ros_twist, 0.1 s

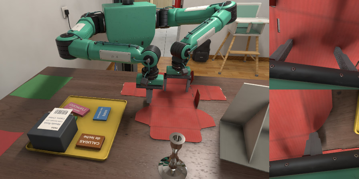R 657 -40 41, 0 -1 -100, -36 -93 1, 0. L 568 134 15, 1 0 -100, -36 -93 0, 100. Base. Camera 1264 -242 504, -82 18 -54, 23 97 -2

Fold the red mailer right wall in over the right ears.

right_twist: {linear: {x: -0.041, y: 0.015, z: 0.085}, angular: {x: 0.00, y: 0.00, z: 0.00}}
right_gripper: {position: 0.000}
left_twist: {linear: {x: 0.000, y: 0.000, z: 0.000}, angular: {x: 0.00, y: 0.00, z: 0.00}}
left_gripper: {position: 0.100}
cmd_vel: {linear: {x: 0.000, y: 0.000}, angular: {z: 0.00}}
